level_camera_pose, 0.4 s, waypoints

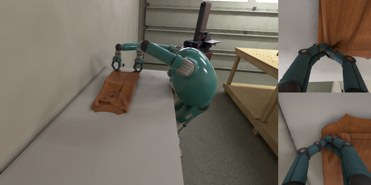R -228 558 1473, -20 98 3, 97 20 -14, 0, tips 0 -4 144, 12 6 145, -12 8 146. L 11 559 1442, -6 100 0, -99 -6 14, 0, tips 0 11 144, 12 -2 146, -12 -2 146. Base. Camera 622, 2 49 87, 100 -4 0
R443639618480598503597520486000t500500500i500500500m500500500 L503640610494600500401494514000t500500500i500500500m500500500 B500500500

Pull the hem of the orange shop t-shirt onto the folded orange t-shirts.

R442639618480598503597520486028t500480501i500516501m500515500 L504640610494600500401494514028t500514501i500479501m500479500
